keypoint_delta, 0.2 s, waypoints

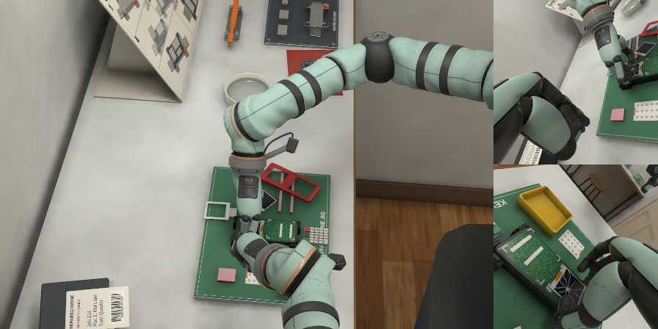R 23 1148 863, 0 100 0, -8 0 -100, 23, tips 14 15 90, 13 64 92, 5 36 63. L 17 1042 706, -13 98 16, 59 21 -78, 0, tips 18 -37 68, 15 -38 104, 5 -37 63. Base. Camera 1185, 1 75 66, 100 -1 0

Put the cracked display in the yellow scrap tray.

R499505501501499494502499503t499500500i500500500m500500500 L500500500t500500500i500498500m500500500
